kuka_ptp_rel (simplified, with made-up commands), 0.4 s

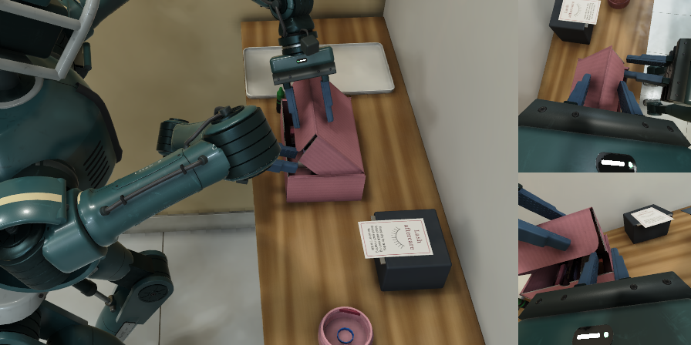R joints 110 -6 -124 118 -140 107 143, 458 -10 110, 95 -20 -24, -22 -98 -3, 25. L joints 101 37 -94 92 -62 59 -52, 510 40 158, 8 -61 -79, -97 14 -20, 50. Torso joints 345. Base. Camera 239 -797 1007, 13 65 -75, 98 -20 0

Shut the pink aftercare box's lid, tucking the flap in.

R: PTP_REL {A1 -0.23, A2 -0.29, A3 -0.05, A4 -0.41, A5 0.16, A6 0.40, A7 0.02}
R: GRIP(24.4)
L: PTP_REL {A1 -0.52, A2 4.73, A3 -2.58, A4 10.51, A5 -10.92, A6 -10.51, A7 3.74}
L: GRIP(47.1)
